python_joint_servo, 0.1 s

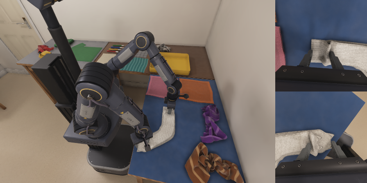R joints -24 30 -25 130 -19 24 78, 336 -197 832, -1 0 -100, -86 -51 1, 61. L joints -19 52 -4 90 -23 46 32, 502 68 824, -1 0 -100, -3 -100 0, 51. Torso joints 491. Base. Camera 387 -501 1589, -13 68 -72, 99 13 -5
right.servo_j([-0.413, 0.522, -0.441, 2.269, -0.334, 0.426, 1.367])
right.gripper.move(0.061)
left.servo_j([-0.325, 0.913, -0.065, 1.570, -0.397, 0.804, 0.555])
left.gripper.move(0.051)
torso.move(0.491)
base.move(0.000, 0.000, 0.000)

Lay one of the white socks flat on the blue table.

right.servo_j([-0.417, 0.515, -0.442, 2.269, -0.334, 0.435, 1.368])
left.servo_j([-0.329, 0.899, -0.063, 1.568, -0.394, 0.820, 0.553])
